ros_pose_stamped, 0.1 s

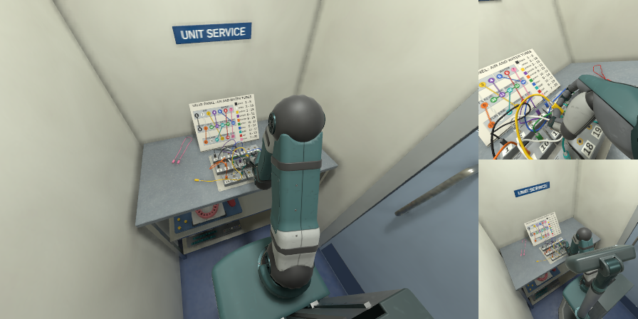R 553 -77 140, 78 41 -47, 46 -89 0, 1, tips 18 35 106, 19 56 108, 7 45 63. Base. Head -19 47. Camera 16 147 740, 65 -22 -73, -32 -95 0
pose: {position: {x: 0.5533, y: -0.0769, z: 0.1396}, orientation: {x: -0.834, y: -0.204, z: -0.498, w: 0.122}}
gripper: {position: 0.0007}
thumb: {thumb_x: 0.0178, thumb_y: 0.0347, thumb_z: 0.1062}
index: {index_x: 0.0186, index_y: 0.0560, index_z: 0.1080}
middle: {middle_x: 0.0065, middle_y: 0.0449, middle_z: 0.0625}
base: {forward: 0.0000, left: 0.0000, turn_left: 0.000}
head: {pan: -0.327, tilt: 0.820}

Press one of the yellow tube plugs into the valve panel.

pose: {position: {x: 0.5508, y: -0.0781, z: 0.0965}, orientation: {x: -0.834, y: -0.204, z: -0.498, w: 0.121}}
gripper: {position: 0.0000}
thumb: {thumb_x: 0.0200, thumb_y: 0.0454, thumb_z: 0.1008}
index: {index_x: 0.0205, index_y: 0.0454, index_z: 0.1018}
